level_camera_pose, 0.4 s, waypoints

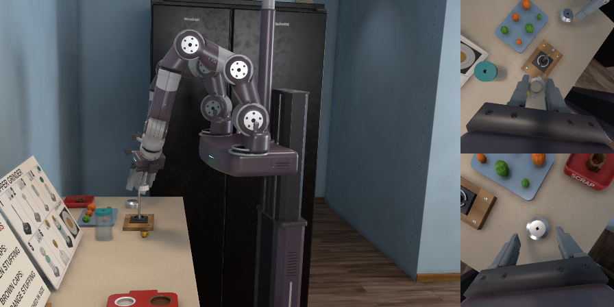R -357 507 1914, -26 92 -29, -74 0 67, 72. L -277 404 1607, -24 89 39, 81 -3 58, 35. Base. Camera 1456, 1 18 98, 100 -4 0
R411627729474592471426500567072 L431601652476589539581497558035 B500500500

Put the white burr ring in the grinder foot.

L424597674486582555597499525023
